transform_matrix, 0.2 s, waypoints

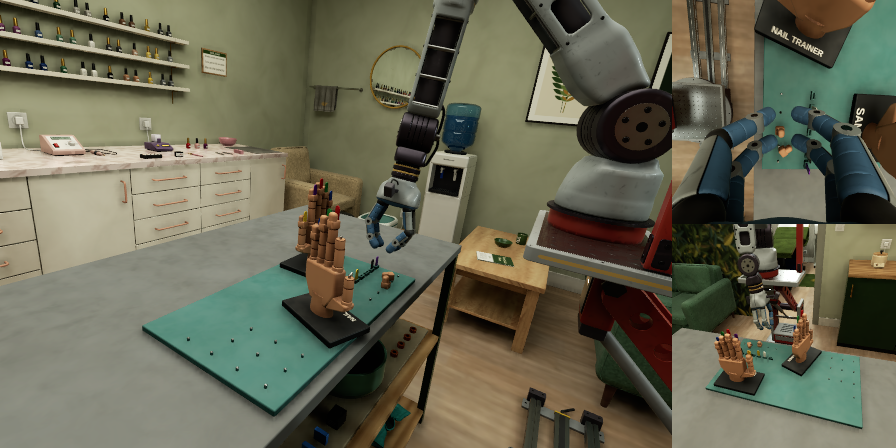R 560 146 141, 6 19 -98, 99 8 8, 17, tips 18 -16 146, 18 16 147, -18 16 147, -18 -16 146. Camera 269 859 412, 49 -82 -30, -84 -53 9
matrix: -0.095 0.993 0.062 0.560 0.979 0.082 0.189 0.146 0.183 0.079 -0.980 0.141; gripper: 0.017; thumb: 0.018 -0.016 0.146; index: 0.018 0.016 0.147; middle: -0.018 0.016 0.147; ring: -0.018 -0.016 0.146

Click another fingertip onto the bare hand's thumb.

matrix: -0.083 0.994 0.069 0.564 0.980 0.069 0.186 0.122 0.180 0.083 -0.980 0.092; middle: -0.018 0.017 0.147
